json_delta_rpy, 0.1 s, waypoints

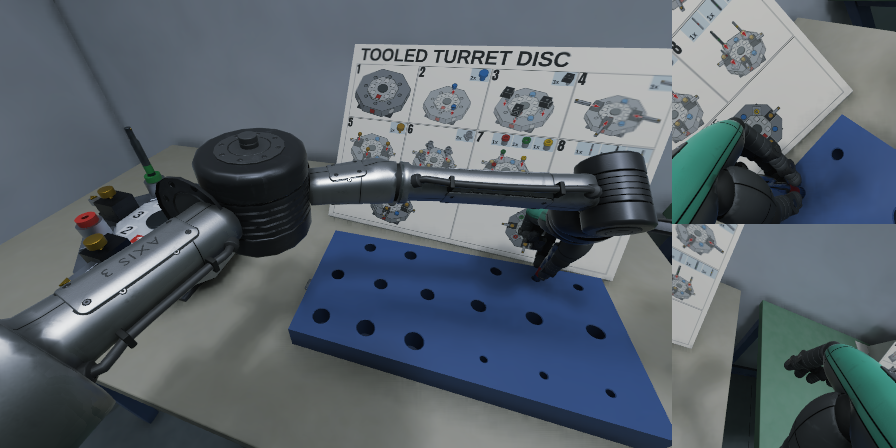R 373 -401 306, 0 1 -100, 90 -43 0, 96, tips 15 -12 123, 21 106 124, 4 106 125, -13 107 122, -28 104 102. L 531 -189 32, 0 1 -100, -96 27 0, 5, tips 15 -35 125, 24 -52 125, 6 -56 125, -10 -40 66, -21 -39 60. Base. Head 17 32. Camera 152 26 388, 72 25 -64, 29 -96 -4

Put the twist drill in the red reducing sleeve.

{"right": {"position": {"x": -0.4, "y": 0.0, "z": 0.7}, "rotation": {"roll": -0.1, "pitch": 0.0, "yaw": 0.0}}, "left": {"position": {"x": 0.0, "y": 0.1, "z": 0.8}, "rotation": {"roll": -0.4, "pitch": -0.6, "yaw": 0.0}, "grip": 0.00, "thumb": {"thumb_x": 0.0, "thumb_y": -6.9, "thumb_z": -2.0}, "index": {"index_x": 0.0, "index_y": -1.1, "index_z": -1.0}, "middle": {"middle_x": 0.0, "middle_y": 3.0, "middle_z": -1.0}, "ring": {"ring_x": 0.0, "ring_y": 0.0, "ring_z": -2.5}, "little": {"little_x": 0.0, "little_y": 0.0, "little_z": -2.0}}, "head": {"pan": -0.9, "tilt": 0.1}}
